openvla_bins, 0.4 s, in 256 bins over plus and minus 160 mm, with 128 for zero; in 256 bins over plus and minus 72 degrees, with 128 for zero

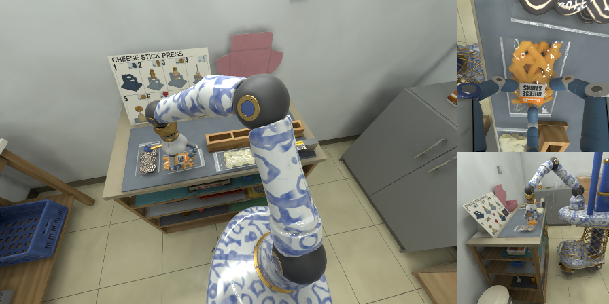R -187 28 718, 5 55 83, 20 -82 53, 55, tips 0 -35 135, 32 18 136, -30 17 136. Base. Camera 1437, 0 -58 -82

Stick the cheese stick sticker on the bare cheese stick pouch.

112 126 117 122 118 141 96 128 129 128 126 127 127 128 128 128 128 128 128
